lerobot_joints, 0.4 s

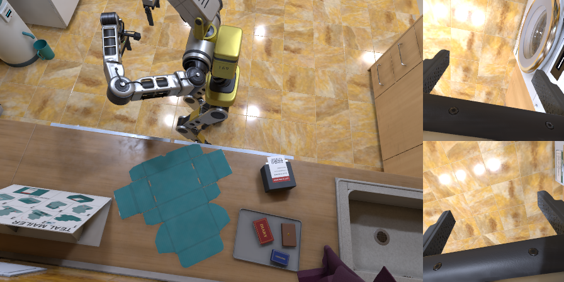R joints 125 44 -91 120 -56 97 -102, 313 -140 192, 0 0 -100, 0 100 0, 110. L joints 115 37 -91 107 -67 97 -109, 386 123 163, 0 0 -100, 0 100 0, 110. Torso joints 371. Base. Camera -88 833 1120, 2 -37 -93, -98 -17 5
{"right_j1.pos": 125.1, "right_j2.pos": 44.1, "right_j3.pos": -91.3, "right_j4.pos": 120.3, "right_j5.pos": -56.3, "right_j6.pos": 97.0, "right_j7.pos": -101.9, "right_grip.pos": 100, "left_j1.pos": 114.9, "left_j2.pos": 37.3, "left_j3.pos": -91.4, "left_j4.pos": 107.4, "left_j5.pos": -66.8, "left_j6.pos": 97.0, "left_j7.pos": -108.7, "left_grip.pos": 100, "t1.pos": 371.0, "forward.pos": 0.0, "left.pos": 0.0, "turn_left.pos": 0.0}

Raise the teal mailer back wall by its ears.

{"right_j1.pos": 125.1, "right_j2.pos": 44.0, "right_j3.pos": -91.3, "right_j4.pos": 120.2, "right_j5.pos": -56.4, "right_j6.pos": 96.9, "right_j7.pos": -102.0, "right_grip.pos": 100, "left_j1.pos": 114.9, "left_j2.pos": 37.3, "left_j3.pos": -91.4, "left_j4.pos": 107.3, "left_j5.pos": -66.9, "left_j6.pos": 97.0, "left_j7.pos": -108.8, "left_grip.pos": 100, "t1.pos": 371.0, "forward.pos": 3.6, "left.pos": 0.0, "turn_left.pos": 1.1}
